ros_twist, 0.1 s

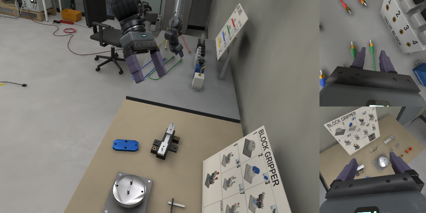R 414 -508 1240, 64 -31 -70, -26 -95 18, 94. L 217 454 889, 24 57 -79, 93 -38 1, 42. Base. Camera 625 -1010 1556, -25 75 -62, 90 41 13

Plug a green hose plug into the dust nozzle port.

right_twist: {linear: {x: 0.000, y: 0.000, z: 0.000}, angular: {x: 0.00, y: 0.00, z: 0.00}}
right_gripper: {position: 0.094}
left_twist: {linear: {x: 0.044, y: 0.097, z: -0.100}, angular: {x: 0.04, y: 0.02, z: 0.09}}
left_gripper: {position: 0.042}
cmd_vel: {linear: {x: 0.000, y: 0.000}, angular: {z: 0.00}}
